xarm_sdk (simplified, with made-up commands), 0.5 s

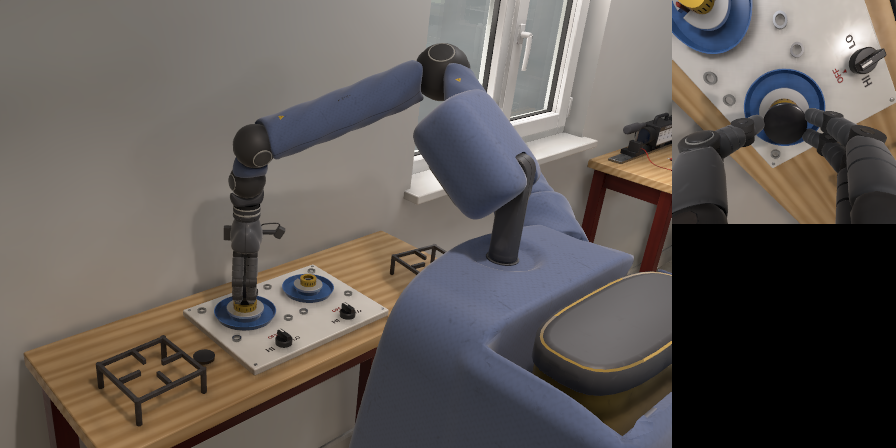R 749 -67 74, 1 1 -100, -80 60 0, 51, tips 0 -37 176, 15 36 178, -15 36 178. Base. Camera -396 716 871, 67 -62 -41, -66 -75 6
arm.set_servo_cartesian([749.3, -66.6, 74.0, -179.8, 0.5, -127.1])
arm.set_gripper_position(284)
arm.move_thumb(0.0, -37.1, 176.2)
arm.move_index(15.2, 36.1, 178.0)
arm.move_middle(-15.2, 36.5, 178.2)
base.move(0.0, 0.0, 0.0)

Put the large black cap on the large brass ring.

arm.set_servo_cartesian([749.9, -67.0, 56.7, -179.8, 0.5, -127.1])
arm.set_gripper_position(200)
arm.move_thumb(0.0, -21.7, 172.5)
arm.move_index(15.2, 24.8, 175.8)
arm.move_middle(-15.2, 25.1, 176.0)
